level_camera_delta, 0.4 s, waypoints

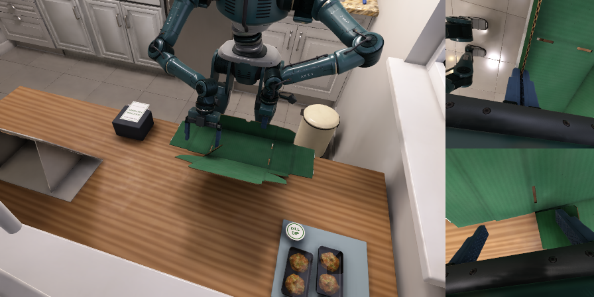R -59 769 717, -9 94 -32, 96 -1 -29, 110. L 186 749 790, -1 100 -2, -29 -2 -96, 2. Base. Camera 1621, 2 75 66, 100 -3 0

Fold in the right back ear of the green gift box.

R451496566505500498500 L500503502501502499498 B500500500
